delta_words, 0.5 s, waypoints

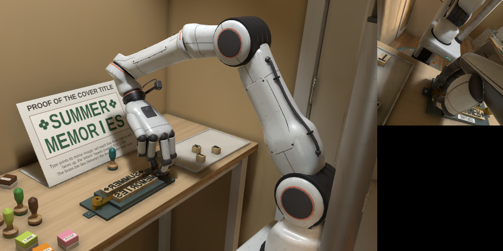R -66 536 1012, 2 100 -3, 65 -4 -76, 13, tips 23 53 174, 35 87 178, 8 88 179, -14 61 80, -31 59 72. Base. Camera 571, 2 37 93, 100 -5 0

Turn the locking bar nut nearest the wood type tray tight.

R right 2 up 6 near 4 tipaway 2 cw 1 tipleft 1 open 9t498493501i500506500m501506500r500498502l501499503 B500500500
